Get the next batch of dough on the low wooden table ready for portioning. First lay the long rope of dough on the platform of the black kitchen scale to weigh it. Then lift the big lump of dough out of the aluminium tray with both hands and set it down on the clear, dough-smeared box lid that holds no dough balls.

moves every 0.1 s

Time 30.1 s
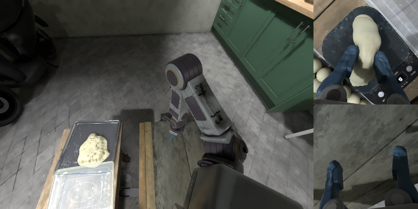C557 R526669306500600500546500589072e519554314 L400676179469589533578504562020e452592125

L500530499e493512509
L500526500500500500500e495514508
L501518500e497510505
L500509500500500500534
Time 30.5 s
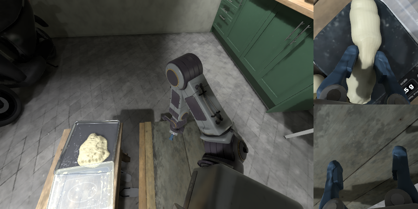C557 R526669306500600500546500589072e519554314 L400684179469589533578504562020e450596128

hold
hold
hold
hold
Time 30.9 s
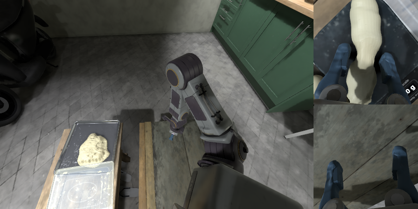C557 R526669306500600500546500589072e519554314 L400685179469589533578504562047e449596129

hold
hold
L501500500
hold
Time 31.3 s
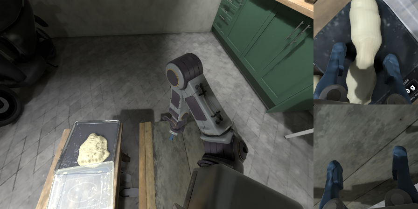C557 R526669306500600500546500589072e519554314 L400685179469589533578504562054e449596129

hold
hold
R486495499497509501500 L500488500500500500503
R472489497494518502500 L499476500500500500504
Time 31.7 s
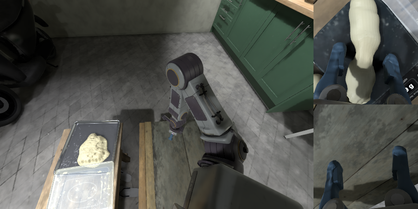C557 R525669306500600499548501588072e519553313 L400684179469589533578504562054e450596128

R456483495492527503500 L499461503
R447480494491530503500 L498454507500500500506
R440479494491530503500 L498455516
R438479494491529503500 L497461523
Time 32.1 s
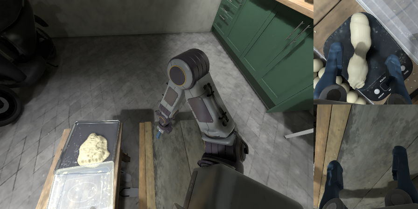C557 R506662304494599489576512564072e519547308 L400668182468589533578505562060e452591125

R445483494490531504500 L496472527501500500500
R454487495489534504500 L496481528501499500500
R459491495488536505500 L496487532502498501500
R458491496488538505500 L496488538503497501504
